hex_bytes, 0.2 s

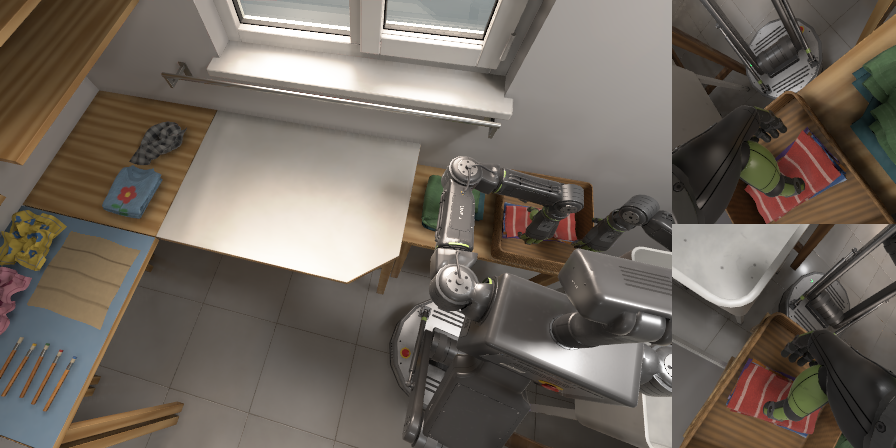R 762 1066 393, 15 83 54, -23 56 -79, 70, tips 15 4 124, 21 89 125, 4 89 125, -13 90 121, -28 92 108. L 569 1068 438, 15 83 53, 23 -55 80, 71, tips 15 -4 124, 21 -89 125, 4 -90 125, -12 -89 122, -28 -92 108. Base. Camera 1887, -6 92 39, 100 7 0

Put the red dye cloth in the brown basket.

81473D6EF8C881F8364518008008008008008008008008008008008008008008008798F07147397E482C443800800800800800800800800800800800800800800800800800800
